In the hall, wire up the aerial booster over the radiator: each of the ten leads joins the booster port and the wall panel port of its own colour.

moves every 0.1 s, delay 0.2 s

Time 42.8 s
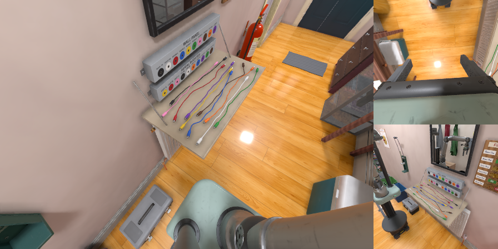C558 R628577305500600500418500558110e558521248

hold
B500500504
B500500514
B500500528
B500500542
B500500554
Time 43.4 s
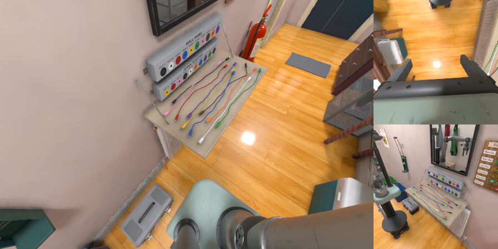C558 R628577305500600500418500558110e558521248

B500500563
B500500569
B500500572
B500500572
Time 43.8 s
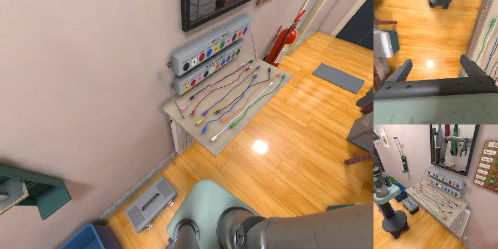C558 R628577305500600500418500558110e558521248

B500500570
B500500564
B500500556
B500500545
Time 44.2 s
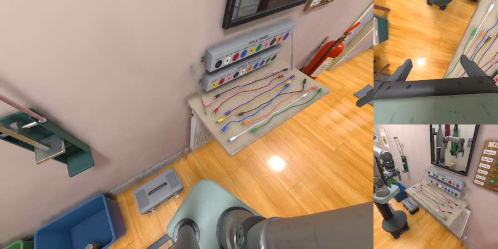C558 R628577305500600500418500558110e558521248

B500500532
B500500518
hold
hold
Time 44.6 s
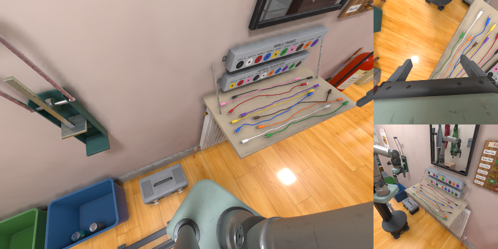C558 R628577305500600500418500558110e558521248

R498502503501497500460 B500500500
R496504507502494499460
R494506511502492499460
R492508514503489499460
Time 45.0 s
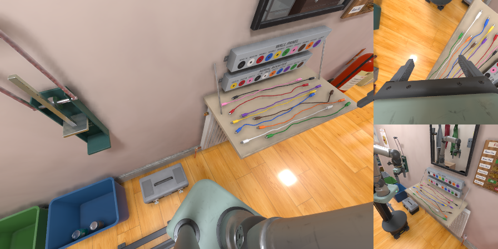C558 R628578306501600501416500554071e558521247

R490511518504486499460
R488512520505484499484
R488512521506483499500
R488512521506483499500
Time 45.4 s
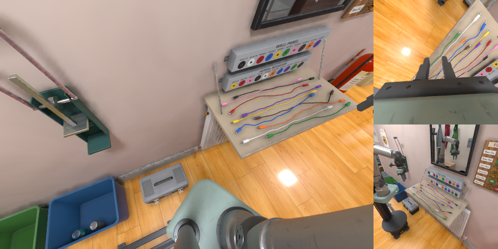C558 R623582313501600507407498536020e557521247

R488512521505483499500
R487513521505483499500
R487513521505483499500
R487513520505483499500
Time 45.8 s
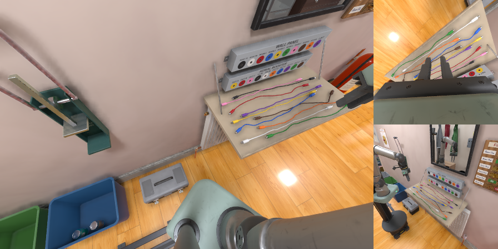C558 R618588323499599515401498510020e556521248

R487513521505483500500
R488513520505483500500
R488513520505483500500
R487512520505483500500
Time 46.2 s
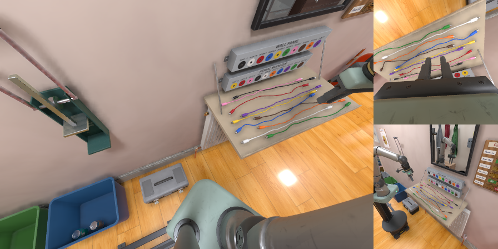C558 R612594332495597522401499484020e557522251

R487512520505483500500
R487513520505483500500
R488513519505483500500
R487513520505483500500
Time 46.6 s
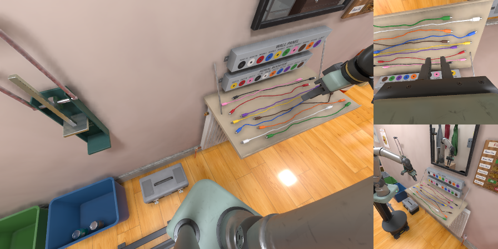C558 R606599340489596527409501458020e558523256

R487512520505483501500
R487512520505483501500
R488513519505483500500
R487513519505483500500
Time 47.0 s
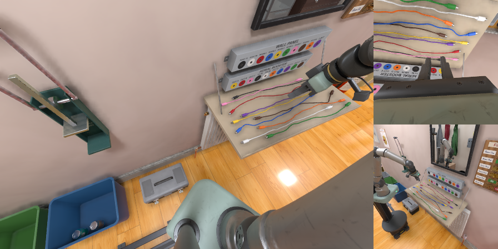C558 R600605349480593530423504436020e560525262

R487513519505483501500
R487513519505483501500
R488513519505483501500
R487513518504483501500e505510520
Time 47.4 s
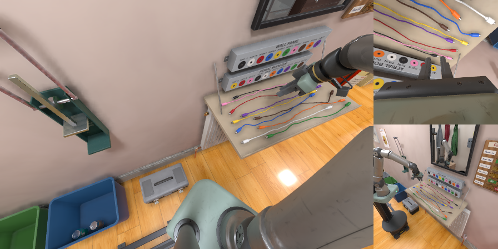C558 R594611358471591530443509419020e562528270

R487513518504483501500e505510520
R487513519505483501500e507511519
R488514518505483501500
R488514518505483501500
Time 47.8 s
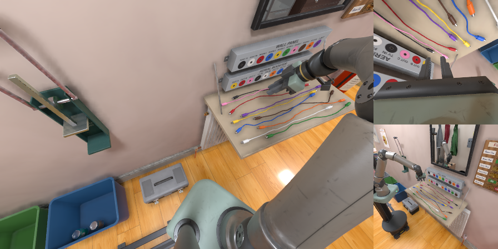C558 R589616366462589527466514407020e565532278

R488514518506483502500
R487515517505483502500
R487516517505483502500
R487517517505483502500
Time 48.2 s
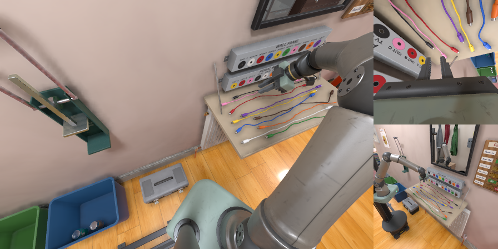C558 R583623373454586523491521403020e569538287

R487518516505484502500
R486518516504484502500
R488518514503486502500
R491517511503489502500
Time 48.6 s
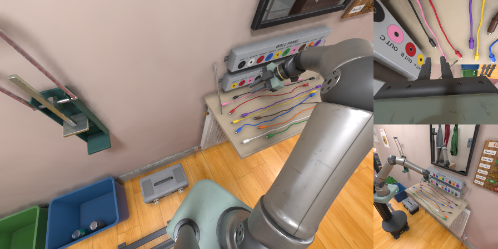C558 R577630381446583515515528405020e573547296

R492513507502491502500
R495510505501494501500
R497506503
hold
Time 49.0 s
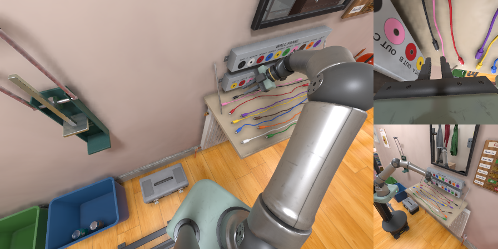C558 R573637384442581510528531409020e576553302

hold
hold
R497505501500500500497
R493510502e495503505
R487514504500499499500
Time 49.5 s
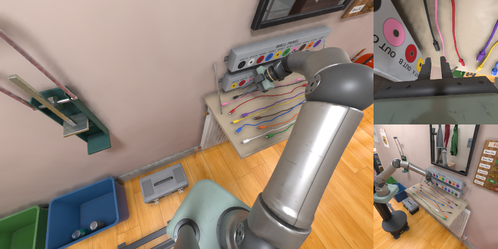C558 R573637385442581510528531409020e576554302

R484516505
R489519504
R495520502
R498516500
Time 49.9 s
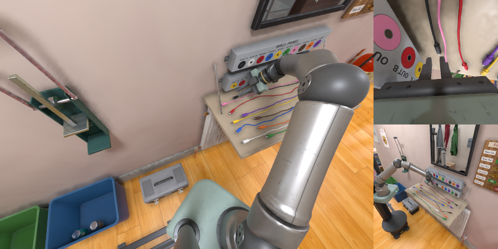C558 R568644386443581509529531409017e573556305

R500510500
R500507499499500499500
R501502497497500499500
R502501494493499500500
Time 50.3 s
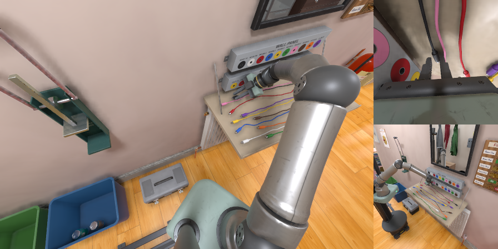C558 R567650386443581509529531409017e574558307

R503502492489499500500
R503502491486499499500
R503502490486500499500
R503503492487500500500
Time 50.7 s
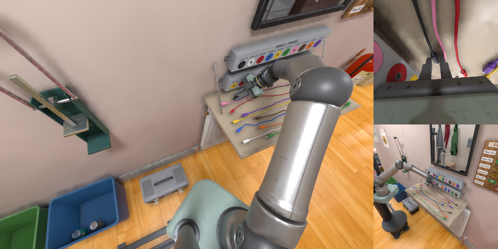C558 R568650384443582498530519406017e573562310

R502503493488500500500
R501503496493500500500
hold
R500503498500500500483
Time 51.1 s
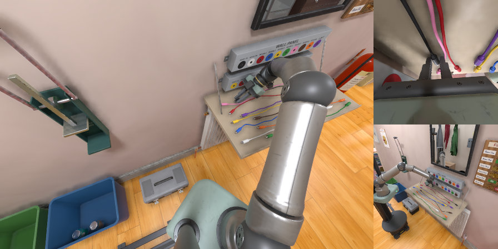C558 R569651381444581483530501405017e573567313

hold
hold
hold
hold
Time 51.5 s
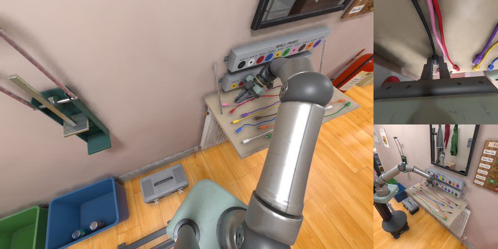C558 R569651380444581483530501405012e573567313

R500503501500500500500
hold
hold
R500501501500500500510
R500500501500500500504
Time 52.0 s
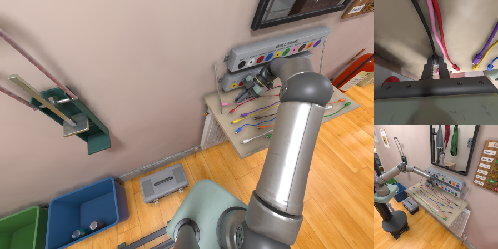C558 R569651380444581482530500405011e573567313

R502499501
R503500501501500500485
R503500501
R501501501
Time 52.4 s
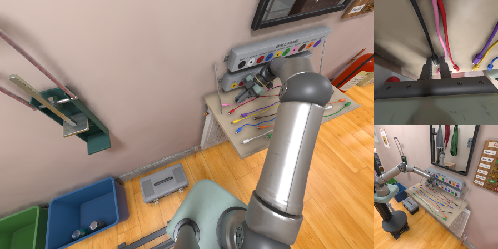C558 R570651380444581482530500405013e573567313

hold
hold
R500494496500501500500
R499487492500502500500
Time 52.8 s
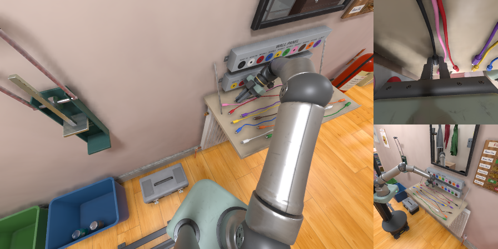C558 R570651381444581482530500405013e573568313

R496477487500504500500e492476486
R493472483499506500500e489469481
R490465478499508500500e489463474
R488461475499509500500e488460467
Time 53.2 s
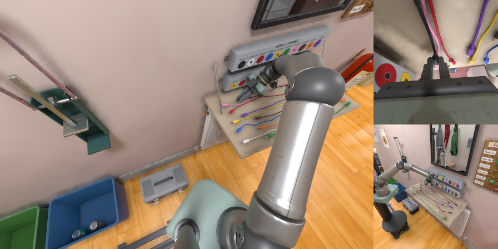C558 R568642375443581486524500403013e571558307

R486460474500510500500e486460463
R486460473499512500500e485462460
R488460473499514501500e485465458
R491460475499516501500
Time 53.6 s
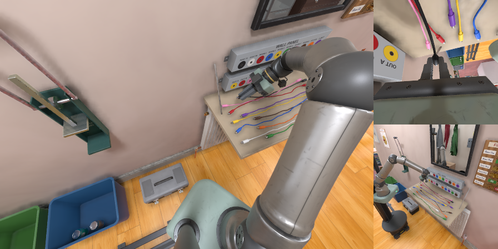C558 R563625364442581495508499400013e565540291

R495465479499517500500
R498471484499517500500
R504479490499517500500
R509486495500517500500
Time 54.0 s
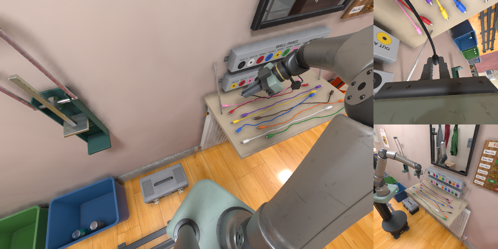C558 R560610354442581509482498402013e560528273

R514493501500518500500
R518498506500518500500
R522505512500518500500
R527511516500518499500
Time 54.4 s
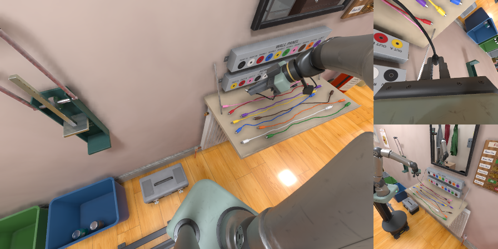C558 R566606354446581524457498410012e559525265

R531516522500518499500
R534521526500517499500
R534525529500516499500
R534526530501516499500
